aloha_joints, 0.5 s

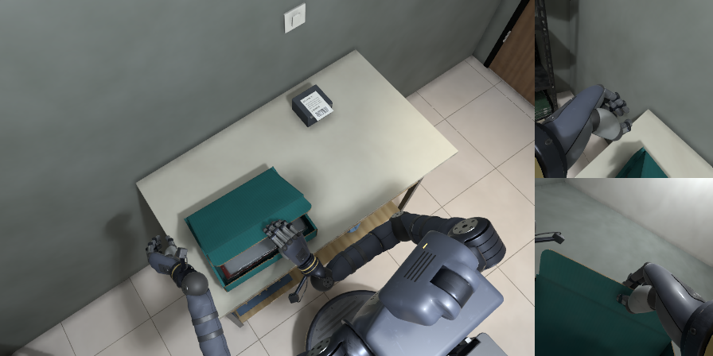R joints 30 5 -84 99 -94 -75 92, 457 127 1104, 98 18 -4, 3 2 100, 0, tips 16 42 123, 19 56 124, 5 53 125, -13 52 121, -28 56 110. L joints 18 47 -15 101 12 -48 109, 658 387 1040, 74 -41 -53, -51 -86 -4, 14, tips 16 -35 123, 21 -63 124, 4 -65 125, -12 -65 121, -28 -67 110. Torso joints 775. Base. Camera 102 300 2336, 36 -20 -91, -61 -79 -6
[0.322, 0.818, -0.260, 1.759, 0.211, -0.845, 1.900, 0.14, 0.016, -0.035, 0.123, 0.021, -0.063, 0.124, 0.004, -0.065, 0.125, -0.012, -0.065, 0.121, -0.028, -0.067, 0.110, 0.524, 0.089, -1.464, 1.729, -1.639, -1.305, 1.608, 0.00, 0.016, 0.042, 0.123, 0.019, 0.056, 0.124, 0.005, 0.053, 0.125, -0.013, 0.052, 0.121, -0.028, 0.056, 0.110, 0.775, 0.000, 0.000, 0.000]

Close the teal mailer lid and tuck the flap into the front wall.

[0.667, 0.892, -0.607, 1.645, 0.768, -0.804, 1.276, 0.09, 0.016, -0.037, 0.123, 0.021, -0.060, 0.125, 0.004, -0.061, 0.125, -0.012, -0.060, 0.121, -0.028, -0.062, 0.110, 0.579, 0.087, -1.524, 1.547, -1.848, -1.398, 1.786, 0.00, 0.020, 0.078, 0.102, 0.020, 0.036, 0.115, 0.005, 0.042, 0.119, -0.012, 0.047, 0.119, -0.027, 0.052, 0.109, 0.775, 0.000, 0.000, 0.000]
